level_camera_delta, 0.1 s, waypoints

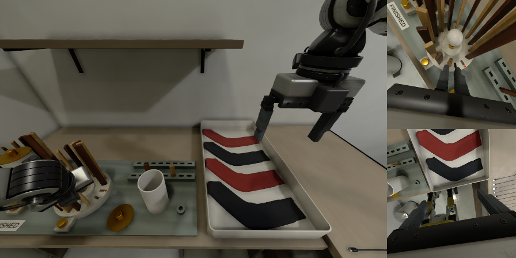R 203 172 221, 0 100 0, 100 0 -2, 110. L -370 398 219, -37 86 36, 70 0 72, 13. Base. Camera 547, 0 58 82, 100 0 0

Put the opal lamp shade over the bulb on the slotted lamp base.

R500500501 L530491529496492496545 B500500500
